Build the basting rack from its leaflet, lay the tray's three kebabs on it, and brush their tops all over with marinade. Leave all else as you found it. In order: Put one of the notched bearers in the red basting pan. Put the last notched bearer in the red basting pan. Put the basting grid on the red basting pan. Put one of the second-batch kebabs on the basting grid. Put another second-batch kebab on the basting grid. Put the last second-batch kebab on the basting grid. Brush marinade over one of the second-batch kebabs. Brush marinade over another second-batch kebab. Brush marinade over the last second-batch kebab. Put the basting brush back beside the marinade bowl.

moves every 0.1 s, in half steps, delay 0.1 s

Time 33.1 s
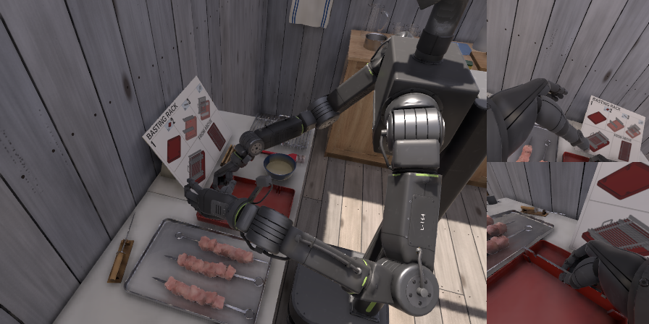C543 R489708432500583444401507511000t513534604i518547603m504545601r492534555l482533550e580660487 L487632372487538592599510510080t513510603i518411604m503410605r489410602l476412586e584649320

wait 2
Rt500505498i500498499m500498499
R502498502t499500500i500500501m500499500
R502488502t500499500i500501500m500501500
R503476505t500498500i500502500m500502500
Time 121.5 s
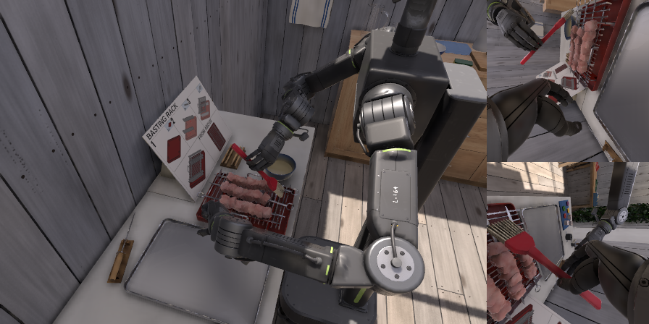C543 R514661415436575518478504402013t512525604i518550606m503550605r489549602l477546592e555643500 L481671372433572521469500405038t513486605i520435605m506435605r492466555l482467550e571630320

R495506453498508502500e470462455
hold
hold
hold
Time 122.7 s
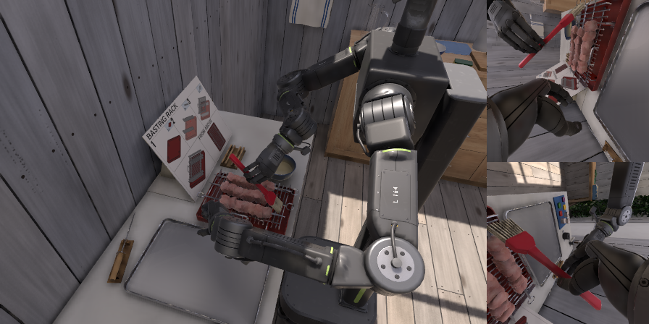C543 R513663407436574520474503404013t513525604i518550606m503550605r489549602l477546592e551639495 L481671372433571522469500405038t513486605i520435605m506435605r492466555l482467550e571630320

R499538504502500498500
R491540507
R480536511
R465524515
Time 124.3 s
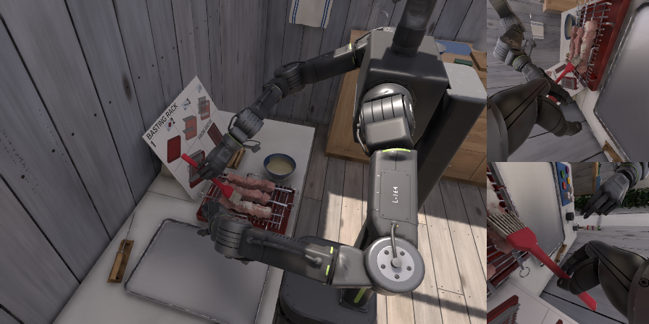C543 R475672422437575521474505404013t512524604i517550605m504550606r489549602l477546592e547631497 L481671372433571521469500405038t513486605i520435605m506435605r492466555l482467550e571630320

R438498525
R446494523
R455486520
R471472516
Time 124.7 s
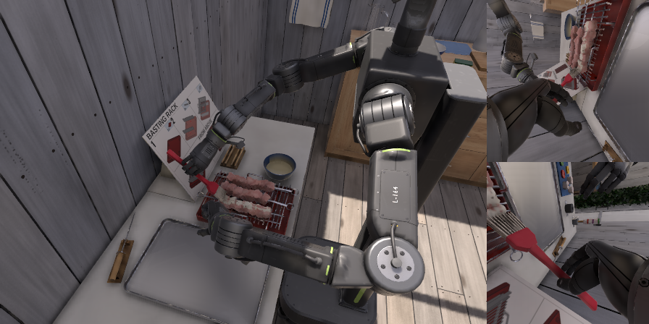C543 R464671426437575521474505404013t512524604i517550605m504550606r489549602l477546592e545627494 L481671372433571521469500405038t513486605i520435605m506435605r492466555l482467550e571630320

R488458514500498502500t500517495i500491497r500499500
R514452518500496502500
R538452528500494502500
R565464542500490500500
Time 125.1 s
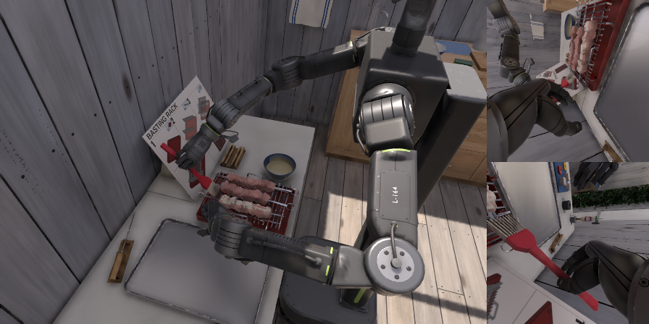C543 R462665428436575520475504403013t512524604i517550606m504550606r489549602l477546592e545625498 L481671372433571522469500405038t513486605i520435605m506435605r492466555l482467550e571630320

R587480555500486500500e521500604
R600492563500484500500
R608500566500484500500
R610504566500484498500
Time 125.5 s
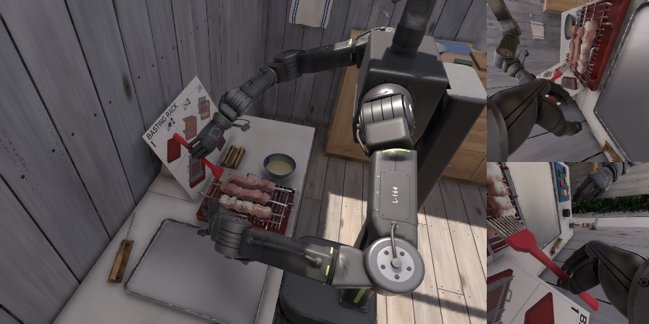C543 R475662436434574515482504402013t513524604i517550606m504550606r489549602l477546592e549626516 L481671372433571522469500405038t513486605i520435605m506435605r492466555l482467550e571630320

R612506567500482498500
R612504567500482498500
R612504567500482498500
R612504567500482498500
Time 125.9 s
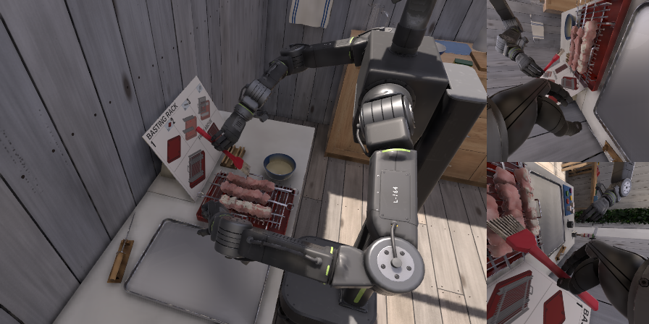C543 R492663446433574509491504400013t513524604i517550606m504550606r489549602l477546592e559627532 L481671372433571522469500405038t513486605i520435605m506435605r492466555l482467550e571630320

R612506567500482498500
R612506567500482498500
R608506566500484498500t500516495i500490496m500495497
R598512561500486498500
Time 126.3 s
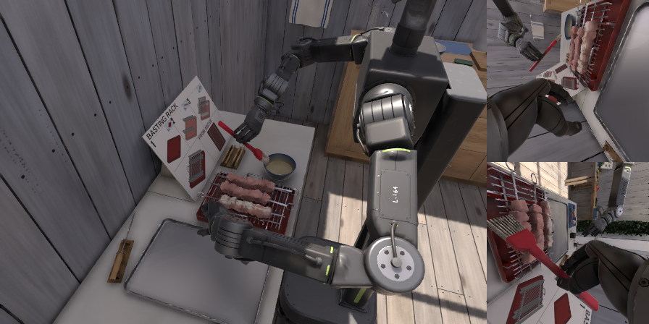C543 R509663456433574503501505400013t513524604i517550606m504550606r489549602l477546592e572626546 L481671372433571522469500405038t513486605i520435605m506435605r492466555l482467550e571630320

R586518551500488498500
R564522535500490498500
R541522522
R523516511
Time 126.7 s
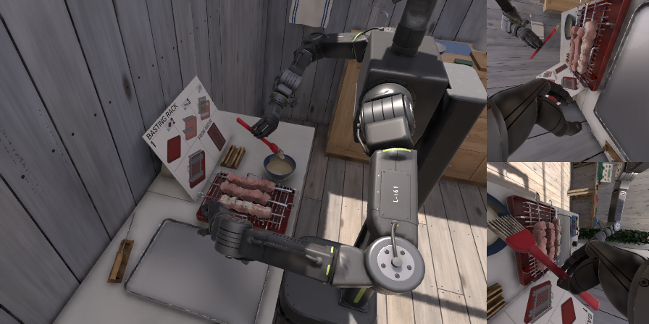C543 R521666464433574498508505400013t512524604i517550605m503550605r489549602l477546592e582625553 L481671372433571522469500405038t513486605i520435605m506435605r492466555l482467550e571630320

R511510506
hold
hold
hold
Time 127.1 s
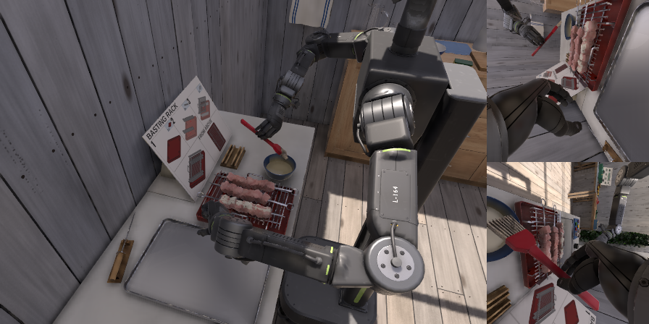C543 R523668465433574498508505400013t512524604i517550605m503550605r489549602l477546592e583625554 L481671372433571522469500405038t513486605i520435605m506435605r492466555l482467550e571630320

hold
hold
R502508500500500502500
R504518501499500504500
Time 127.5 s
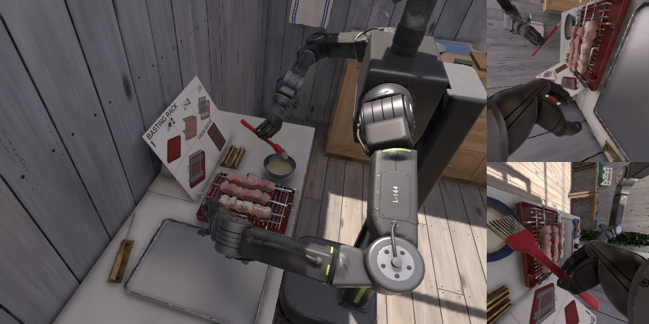C543 R523668465433574498508505400013t512524604i517550605m503550605r489549602l477546592e583625554 L481671372433571522469500405038t513486605i520435605m506435605r492466555l482467550e571630320

R506538501499500508500
R506552501499500510500
R508564501
R510568501499498506500
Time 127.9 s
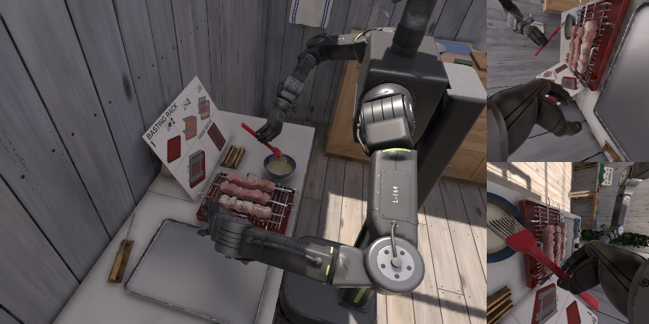C543 R523674465431572497508504400013t512524604i517550605m503550605r489549602l477546592e586630553 L481671372433571522469500405038t513486605i520435605m506435605r492466555l482467550e571630320

R508564501
R506558501
R504542501
R500528500
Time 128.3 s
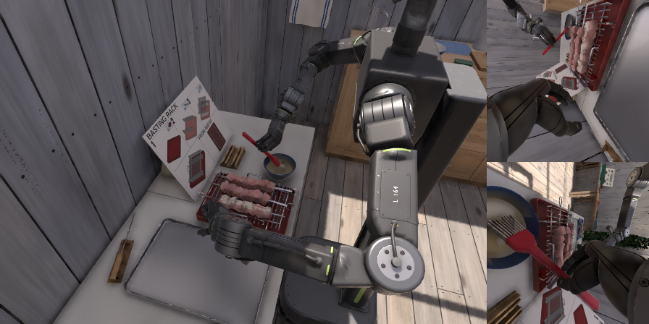C543 R524684465429571497509504401013t512524604i517550605m503550605r489549602l477546592e588635551 L481671372433571522469500405038t513486605i520435605m506435605r492466555l482467550e571630320

R494512501
R492502501
R494488501
R496474501
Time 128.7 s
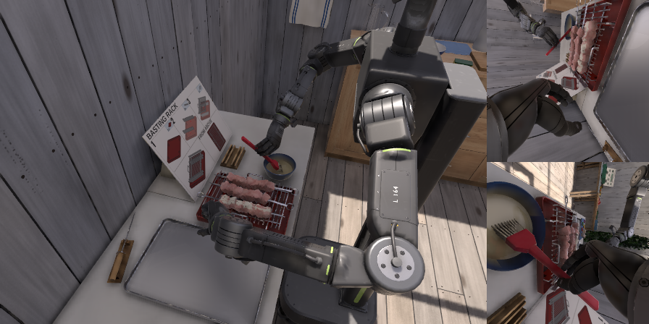C543 R522687465429571497509504401013t512524604i517550605m503550605r489549602l477546592e587636551 L481671372433571522469500405038t513486605i520435605m506435605r492466555l482467550e571630320

R500454502
R504438501
R505426497500502500500
R506424489500504500500
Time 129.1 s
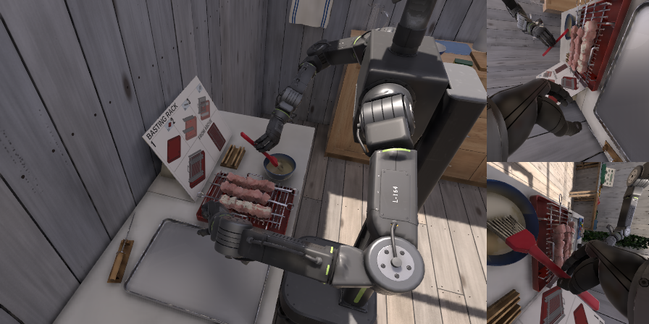C543 R522679465429570497509504401013t512524604i517550605m503550605r489549602l477546592e586632552 L481671372433571522469500405038t513486605i520435605m506435605r492466555l482467550e571630320

R500428470500508500500
R494438447500512500500
R487450421500518500500e430530437
R482462402500522500500e418544413
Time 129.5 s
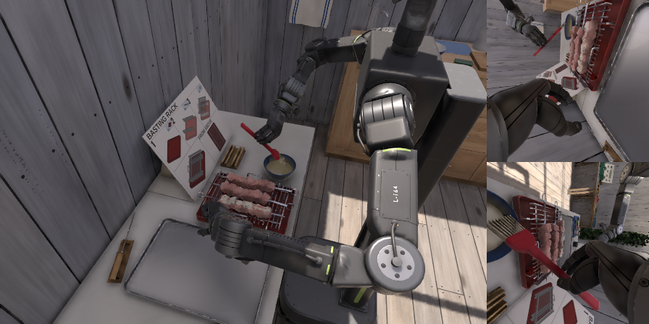C543 R521669459429571500504505400013t512524604i517550605m503550605r489549602l477546592e579633548 L481671372433571521469500405038t513486605i520435605m506435605r492466555l482467550e571630320

R477468392500526502500e413548392
R476472387500526502500
R476474385498526502500
R478476386498526502500
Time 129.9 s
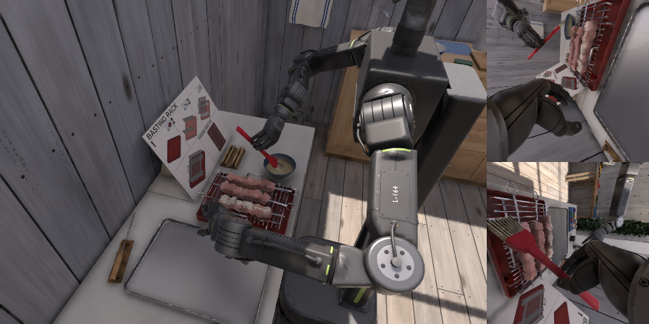C543 R517664443430571510491505401013t512524604i517550605m503550605r489549602l477546592e565640530 L481671372433572521469500405038t513486605i520435605m506435605r492466555l482467550e571630320

R479480394500526502500
R484488405500522502500
R488496428500516502500
R495504453500510500500
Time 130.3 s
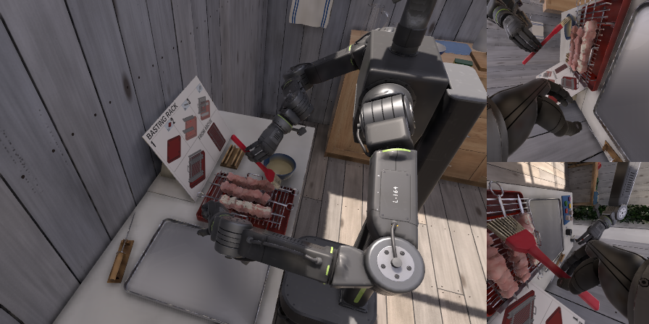C543 R513661426432571519478505403013t512524604i517550605m503550605r489549602l477546592e557643511 L481671372433572521469500405038t513486605i520435605m506435605r492466555l482467550e571630320

R497504477500506500500
hold
hold
R504500501
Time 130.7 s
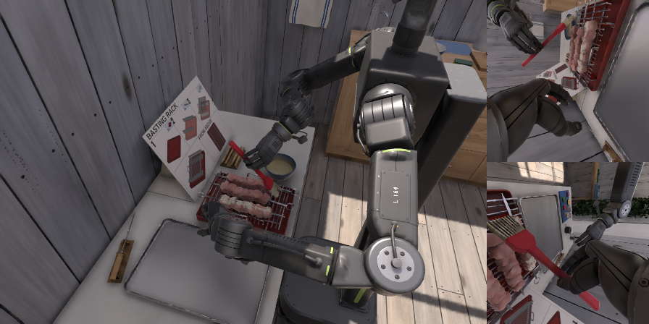C543 R512662422433571522474505404013t512524604i517550605m503550605r489549602l477546592e557644507 L481671372433571521469500405038t513486605i520435605m506435605r492466555l482467550e571630320

hold
hold
Ri500491497
hold
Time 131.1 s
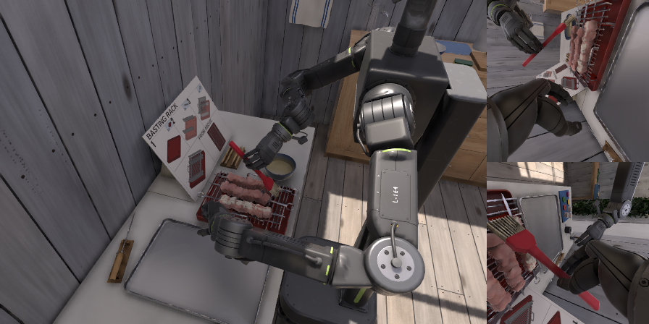C543 R513662422433571522474505404013t512524604i517550605m503550605r489549602l477546592e557644507 L481671372433571522469500405038t513486605i520435605m506435605r492466555l482467550e571630320

hold
R502506500
R502514500
R502526500
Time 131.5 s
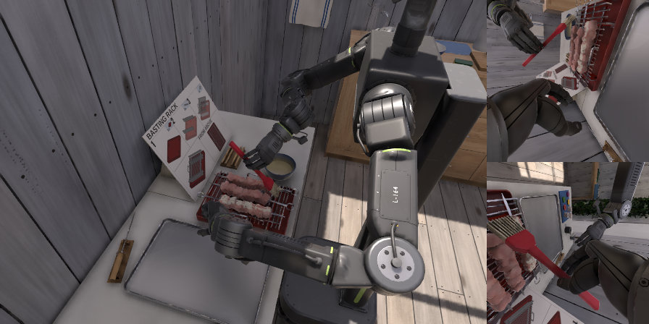C543 R513663422433571522474505404013t513524604i518550605m503550605r489549602l477546592e557645507 L481671372433571522469500405038t513486605i520435605m506435605r492466555l482467550e571630320

R500538502
R491540505
R480536509
R467524515
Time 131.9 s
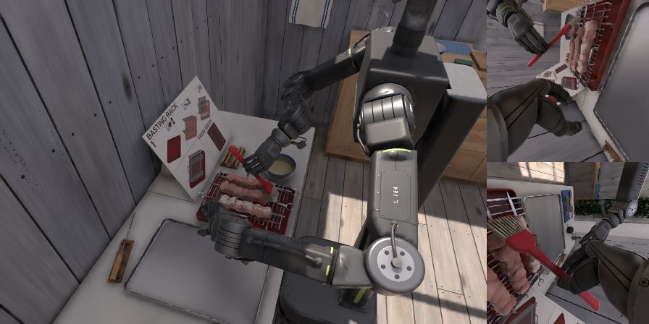C543 R511668422433571522474505404013t513524604i518550605m503550605r489549602l477546592e559647507 L481671372433571522469500405038t513486605i520435605m506435605r492466555l482467550e571630320

R457514520
R446504524
R440500526498500502500
R437498527
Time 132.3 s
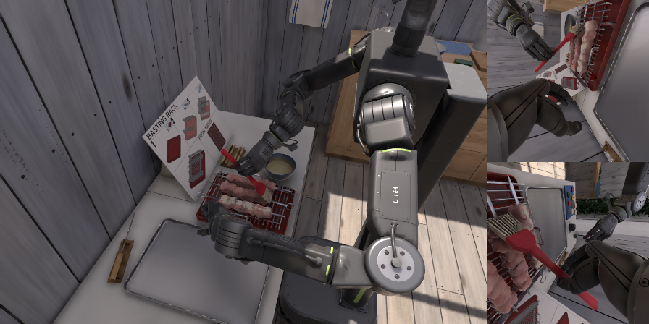C543 R504671425433571522474505404013t512524604i518550605m503550605r489549603l477546592e558645509 L481671372433571522469500405038t513486605i520435605m506435605r492466555l482467550e571630320

R435500529e484474510
R435500529
R433500529
R433500529
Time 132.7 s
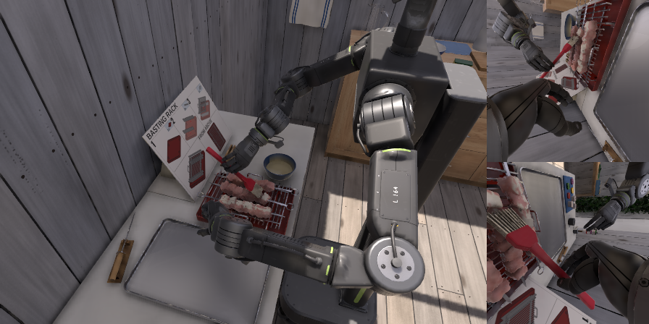C543 R493671429433571521474504404013t512524604i518550605m503550605r489550603l477546592e556641511 L481671372433571522469500405038t513486605i520435605m506435605r492466555l482467550e571630320

R433498529
R435498529
R435498529
R435500529
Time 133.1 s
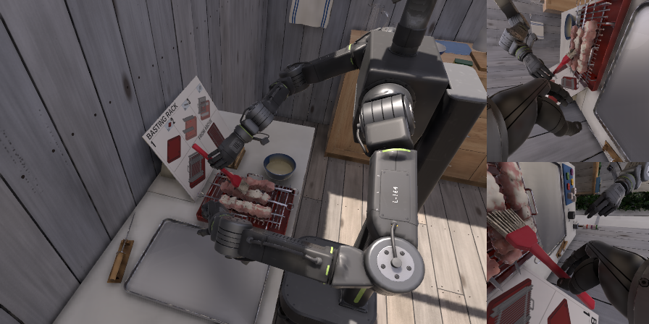C543 R482671433432571521474504404013t512524604i518550605m503550605r489549602l477546592e554638511 L481671372433571522469500405038t513486605i520435605m506435605r492466555l482467550e571630320

R435500529
R437498527
R440498526
R442496524
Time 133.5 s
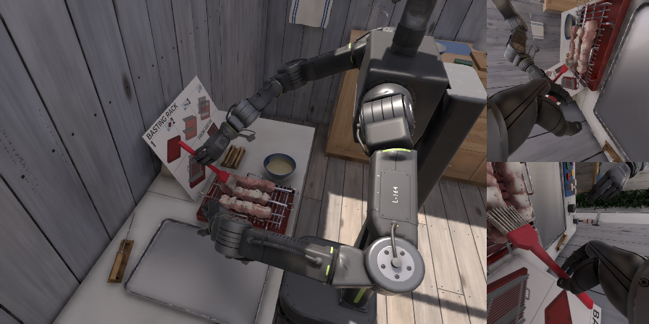C543 R471672438433571521474504403013t512524604i518550605m503550605r489550603l477546592e551634509 L481671372433571521469500405038t513486605i520435605m506435605r492466555l482467550e571630320

R446496524
R455488520
R467478517
R488462514
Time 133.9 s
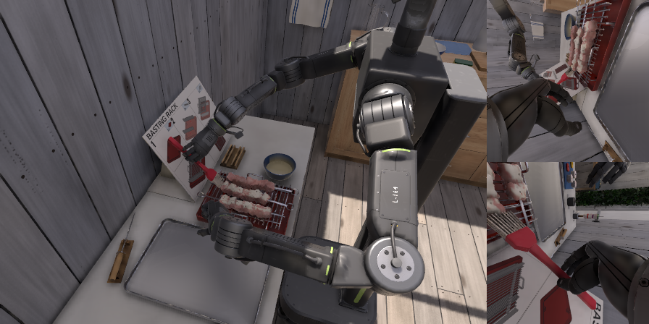C543 R463671441433571521474504404013t512524604i518550605m503550605r489549602l477546592e549630507 L481671372433571521469500405038t513486605i520435605m506435605r492466555l482467550e571630320

R508450513500498500500
R538452518500494500500
R565462528500490500500
R590476535500486500500
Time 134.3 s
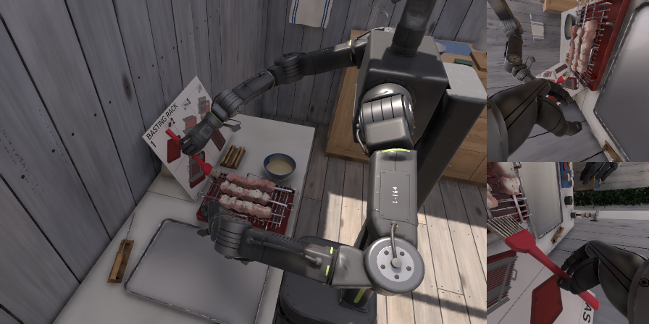C543 R464664443432571520476504403013t512524604i518550605m503550605r489549602l477546592e549628513 L481671372433571522469500405038t513486605i520435605m506435605r492466555l482467550e571630320

R607490542500484500500e543502593
R615498545500482500500
R619502546500482500500
R621504546500480498500
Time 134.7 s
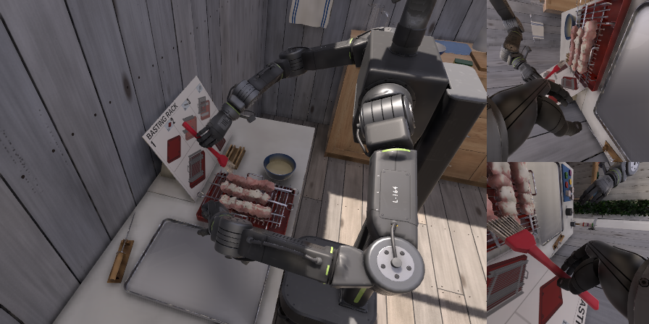C543 R480662449430570514484504401013t512524604i518550605m503550605r489549602l477546592e557629528 L481671372433571522469500405038t513486605i520435605m506435605r492466555l482467550e571630320

R623506544500480498500
R621506544500480498500
R621506546500482498500
R621506546500482498500
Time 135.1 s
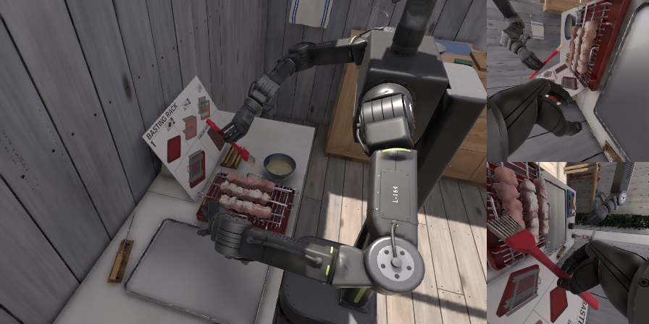C543 R498663456429570507495504400013t512524604i518550605m503550605r489549602l477546592e568629542 L481671372433571522469500405038t513486605i520435605m506435605r492466555l482467550e571630320

R619508544500482498500
R609512540500482498500
R594518534500484500500
R567522526
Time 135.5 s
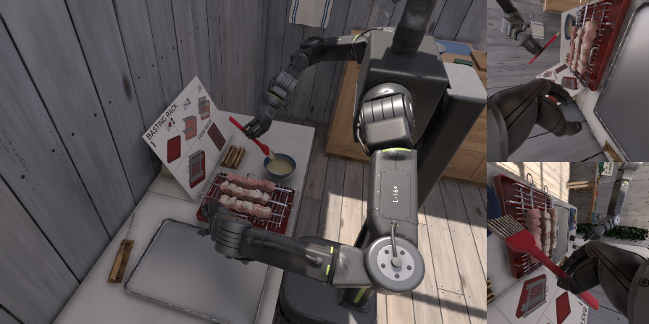C543 R516664462429570500504504400013t512524604i518550605m503550605r489549602l477546592e581628552 L481671372433571522469500405038t513486605i520435605m506435605r492466555l482467550e571630320

R542522516
R523516507500496498500
hold
hold
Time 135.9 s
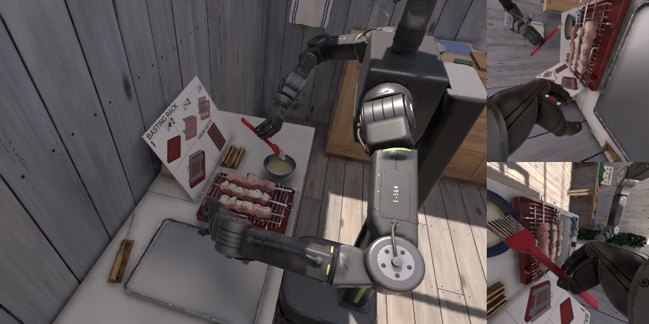C543 R523668465429570497508504400013t512524604i518550605m503550605r489549602l477546592e585628554 L481671372433571522469500405038t513486605i520435605m506435605r492466555l482467550e571630320

hold
hold
hold
hold
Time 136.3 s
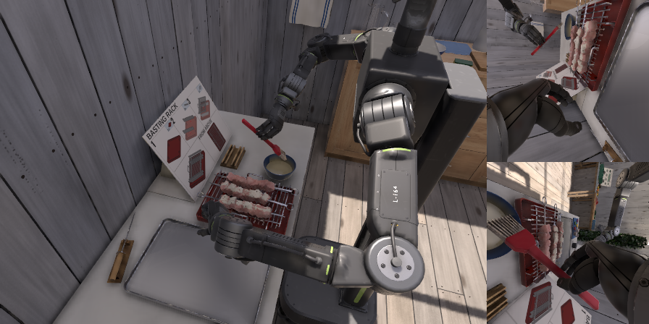C543 R523668465429571497509505400013t512524604i518550605m503550605r489549602l477546592e585628554 L481671372433571522469500405038t513486605i520435605m506435605r492466555l482467550e571630320

R502508502
R504520501t501516495m501494497
R504538501498502502500
R506554501
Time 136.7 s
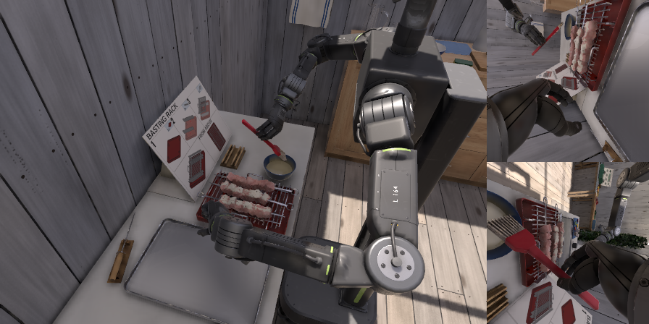C543 R523669465429571497509505400013t513524604i518550605m504550605r489549602l477546592e586628554 L481671372433571522469500405038t513486605i520435605m506435605r492466555l482467550e571630320

R506564501
R508568501
R508564501500500502500
R506556501
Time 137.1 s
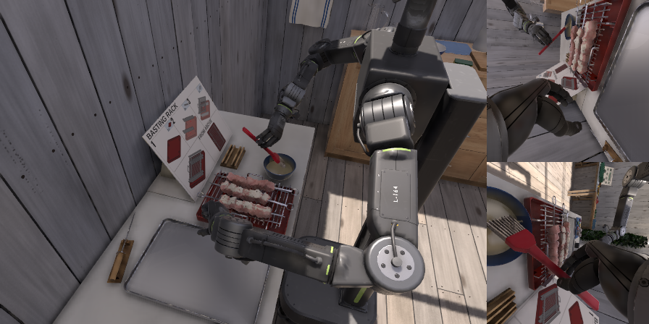C543 R524680465429570497508504400013t513524605i518550605m504550605r489549602l477546592e589635552 L481671372433571522469500405038t513486605i520435605m506435605r492466555l482467550e571630320

R502542500
R498526502
R494512501
R494500501
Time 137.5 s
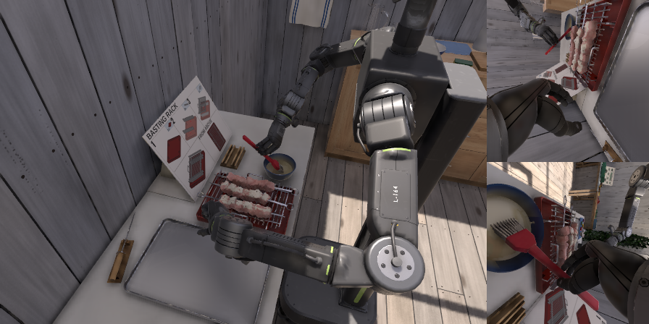C543 R523687465428570497508504400013t513524605i518550605m504550605r489549602l477546592e589638550 L481671372433571522469500405038t513486605i520435605m506435605r492466555l482467550e571630320

R494484499
R498468500
R502448500
R504434501
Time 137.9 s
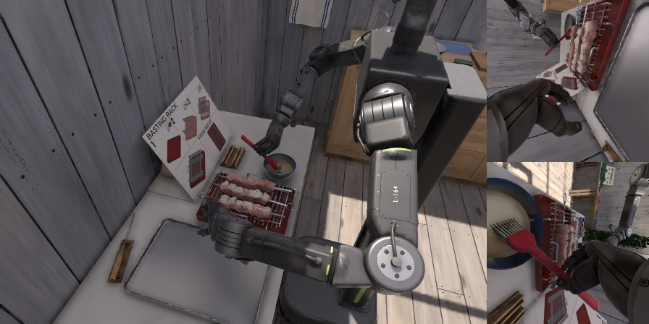C543 R522684464428570497508504400013t513524605i518550605m504550605r489549602l477546592e588636551 L481671372433571522469500405038t513486605i520435605m506435605r492466555l482467550e571630320

R505426495500502500500
R500424484500504500500
R494432461500508500500
R485444437500512500500
